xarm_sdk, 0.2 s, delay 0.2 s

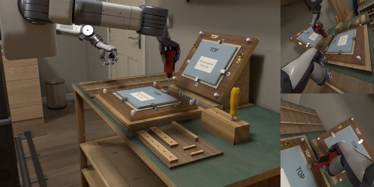R 657 4 211, 6 -9 -99, 87 49 1, 36, tips 13 21 124, 20 71 125, 4 72 125, -12 74 120, -27 68 110. L 469 270 161, 9 -24 -97, -63 74 -24, 5, tips 17 -33 106, 18 -61 108, 6 -43 74, -9 -40 65, -22 -39 59. Base. Camera -80 -1177 493, 43 85 -30, 89 -45 0
right.set_servo_cartesian([657.3, 3.6, 211.4, 179.6, 6.3, 119.3])
right.set_gripper_position(316)
right.move_thumb(12.9, 20.8, 124.1)
right.move_index(20.0, 70.5, 125.1)
right.move_middle(3.9, 72.5, 125.0)
right.move_ring(-12.3, 73.9, 120.5)
right.move_little(-27.4, 68.3, 109.6)
left.set_servo_cartesian([469.3, 270.0, 161.1, -166.0, -4.6, -140.6])
left.set_gripper_position(41)
left.move_thumb(17.1, -32.6, 106.3)
left.move_index(17.9, -61.3, 108.1)
left.move_middle(6.1, -43.2, 73.7)
left.move_ring(-9.5, -40.2, 65.4)
left.move_little(-21.7, -39.3, 59.2)
base.move(0.0, 0.0, 0.0)

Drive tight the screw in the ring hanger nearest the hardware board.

right.set_servo_cartesian([653.9, 1.6, 216.4, 180.2, 6.4, 134.3])
right.set_gripper_position(164)
right.move_thumb(26.7, 67.7, 103.5)
right.move_index(19.8, 44.5, 116.0)
right.move_middle(3.9, 58.2, 120.0)
right.move_ring(-12.1, 64.3, 118.2)
right.move_little(-27.3, 68.2, 109.6)
left.set_servo_cartesian([469.3, 269.8, 161.2, -166.0, -4.5, -140.6])
left.move_thumb(17.1, -32.6, 105.5)
left.move_index(17.9, -60.6, 108.1)
left.move_middle(6.1, -43.3, 73.4)
left.move_ring(-9.5, -40.2, 65.5)
left.move_little(-21.6, -39.3, 59.3)
base.move(0.0, -0.2, 0.0)
